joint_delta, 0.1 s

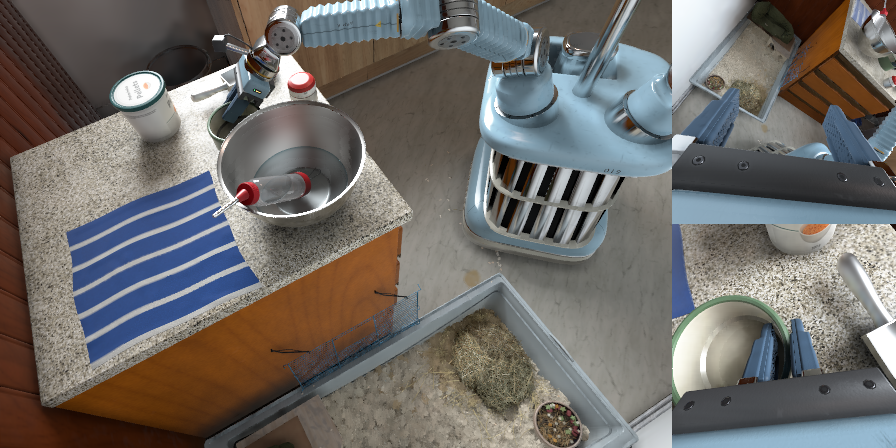R joints 12 39 -77 58 -134 -45 -17, 469 -800 765, 35 -61 -71, -86 -50 0, 18. L joints 33 -26 6 101 40 82 130, 357 276 956, 57 -61 -56, -47 -79 39, 94. Torso joints 248. Camera 1038 -316 1402, -47 -23 -85, -29 95 -10

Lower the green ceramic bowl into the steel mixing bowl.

R476475473487486483508482 L500500499500500501499500
